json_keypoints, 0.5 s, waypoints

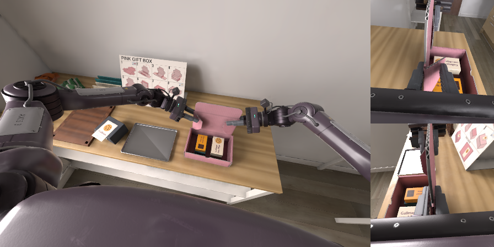R 525 -110 1046, -1 91 -40, 100 1 0, 9. L 521 43 1045, -1 -91 -41, -100 1 0, 27. Base. Head 12 55. Camera 127 14 1554, 56 12 -82, 21 -98 0
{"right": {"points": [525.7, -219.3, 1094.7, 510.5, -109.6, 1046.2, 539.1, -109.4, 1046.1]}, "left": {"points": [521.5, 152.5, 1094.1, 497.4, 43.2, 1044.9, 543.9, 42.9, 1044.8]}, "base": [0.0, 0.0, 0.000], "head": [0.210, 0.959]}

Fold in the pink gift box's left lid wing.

{"right": {"points": [524.0, -216.9, 1095.2, 512.0, -107.2, 1046.4, 536.3, -107.2, 1046.7]}, "left": {"points": [524.5, 141.2, 1091.9, 512.6, 31.6, 1042.9, 537.6, 31.8, 1042.8]}, "base": [-0.1, -0.3, 0.000]}
